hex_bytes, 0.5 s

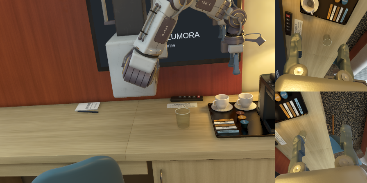R 313 343 979, 0 100 0, -12 0 -99, 72. L 359 303 1292, 0 100 0, -12 0 -99, 72. Base. Camera 708, -4 38 93, 99 11 0

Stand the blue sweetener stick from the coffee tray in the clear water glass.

8008008008008008000008008008008008008000007F5800801
